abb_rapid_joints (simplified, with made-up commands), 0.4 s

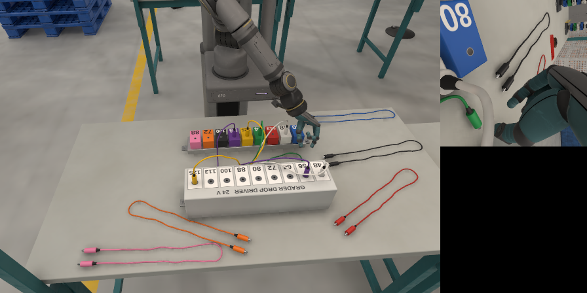R joints 27 41 55 124 53 -7 -151, 451 216 76, 54 -9 -84, -4 99 -14, 14, tips 13 21 104, 13 59 105, 5 36 62. Torso joints 584. Base. Camera 1087 -103 748, -69 4 -72, 7 100 -1
MoveAbsJ [27.2,41.1,54.6,123.7,53.0,-7.3,-150.5], v10, fine, tool0;
g_MoveTo 14.2;
Set_thumb [12.5,20.5,104.5];
Set_index [12.6,58.5,105.3];
Set_middle [4.8,36.1,62.4];
Set_torso [583.5];
Set_base [0.0,0.0,0.0];

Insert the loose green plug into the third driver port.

MoveAbsJ [33.0,49.5,59.8,125.1,44.3,-12.8,-151.5], v100, fine, tool0;
g_MoveTo 14.6;
Set_thumb [12.4,20.5,104.5];
Set_index [12.7,58.4,105.4];
Set_middle [4.7,36.2,62.6];
Set_base [0.1,0.0,0.0];
